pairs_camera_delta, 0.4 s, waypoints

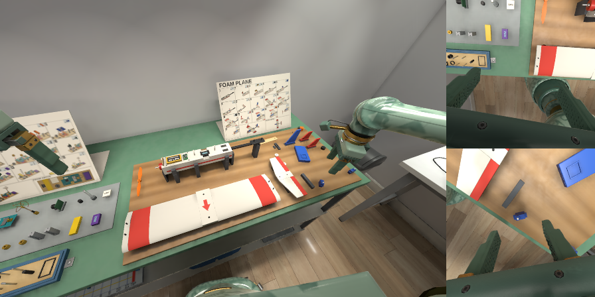R 390 53 532, -1 69 72, 36 -67 64, 61. L -379 44 283, 0 69 72, 99 -10 10, 110. Base. Head -8 46. Camera 565, 0 -69 -72

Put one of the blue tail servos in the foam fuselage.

R: position x=-1 y=+45 z=+42 rotation rx=-0.1 ry=+0.4 rz=+0.3 grip=-23 | L: position x=-1 y=+0 z=+0 | base forward=+0 left=+0 turn_left=+0.0
